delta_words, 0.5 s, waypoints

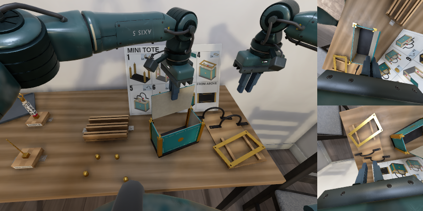R 282 301 400, 1 100 0, -99 1 -11, 17. L 48 313 379, -1 100 0, -39 0 92, 4. Base. Head -9 43. Camera 522, 0 69 73, 100 0 0

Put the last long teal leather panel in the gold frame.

R right 0 L down 55 tipaway 0 close 4 B500500500 E500500
